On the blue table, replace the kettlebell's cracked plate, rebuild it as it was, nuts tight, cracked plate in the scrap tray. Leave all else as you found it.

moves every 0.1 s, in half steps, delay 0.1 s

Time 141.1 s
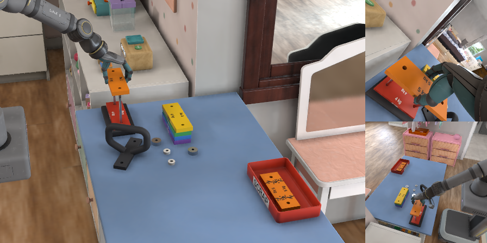C531 R450728691500600501597500523049t510509604i519570605m505571605e372640640

hold
hold
R502502498
R502514498
R502528498
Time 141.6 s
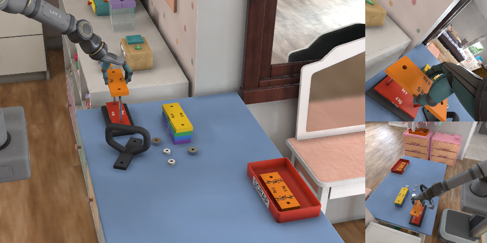C531 R450729691500600501597500523049t511509604i519570605m505571605e372640640

R500538498
R500546498
R500550498
R500554498
R502550498
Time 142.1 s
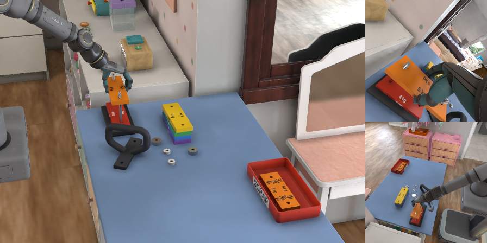C531 R450738691500600501597500523049t511508604i519570605m505570605e373644644

R500548498
R500548498
R500548498
R500546498
R500538498
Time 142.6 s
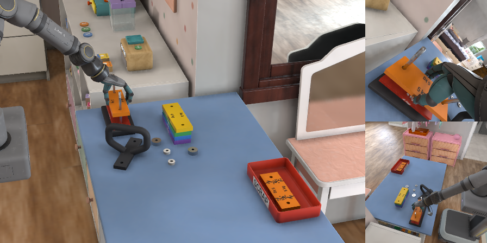C531 R450749691500600501597500523049t511508604i519570605m505570605e375651650

R500534498t505540488i499480497m500479495
Rt502514499i499493500m500493499
Rt500499500i500501500m500501500
R500498498t500499500i500501500
Rt500499500i500502500m500502500
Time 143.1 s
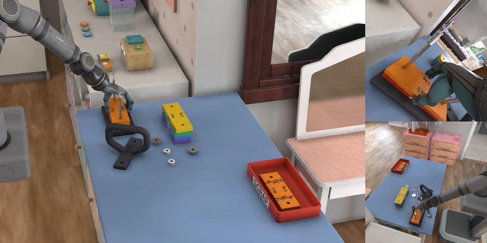C531 R450756691500600501597500523052t512507605i519571605m505571606e376655653

Rt500499500i500502500m500502500
Rt500496499i500505500m500505500
Rt501491499i500510500m500510500
Rt501494500i500507500m500507500
Rt501498501i500502500m500503500
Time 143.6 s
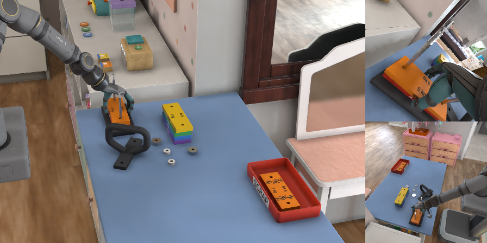C531 R450756691500600501597500522067t512500604i519580606m505580606e375655653

Ri500498500m500498500
Rt500502500i501497500m500496500
R502498498
Rt500501500
hold
hold
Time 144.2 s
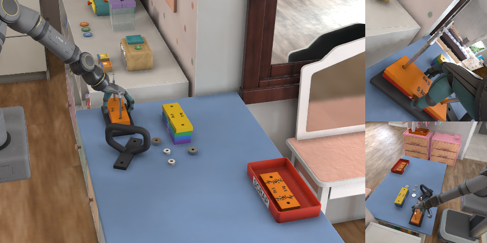C531 R450756691500600501597500522065t512501605i520578606m505578606e376655653

hold
hold
R502500500
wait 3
R502478498
R508456497
R531442491500498500500
R561446483500496500500t500498500i500502500m500502500
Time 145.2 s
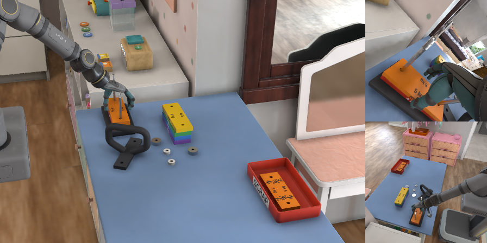C531 R450752691500600501597500523065t512501605i520578606m505578606e376654652

R596464476500494500500
R622480470500494500500
R638490465500494500500
R646494464500494500500
R645496462500492500500
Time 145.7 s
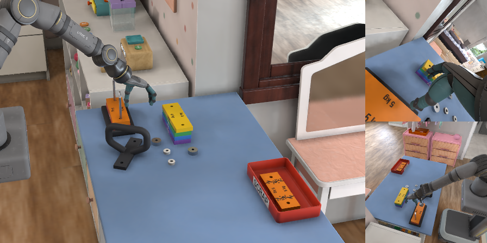C531 R471747686500600501596500526068t512499605i520580606m505579606e391651645

R641496462500492500500
R626498466
R604498471500496498500
R569498480
hold
